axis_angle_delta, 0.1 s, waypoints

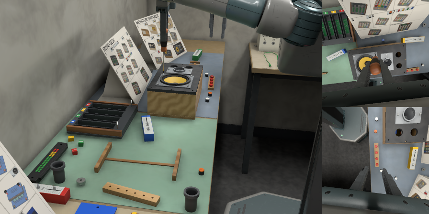R 444 -382 1033, 0 0 -100, 100 0 0, 46. L 608 -69 1077, 0 0 -100, 18 -98 0, 29. Base. Camera 97 1354 1451, 31 -85 -42, -94 -35 1

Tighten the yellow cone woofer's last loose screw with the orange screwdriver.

right position: 0.0 0.0 0.0; rotation: 0.83 -0.56 -0.03 0.2
left position: 0.1 0.1 -0.1; rotation: -0.01 0.02 -1.00 7.1; gripper: 0.0
base: 0.0 0.0 0.0
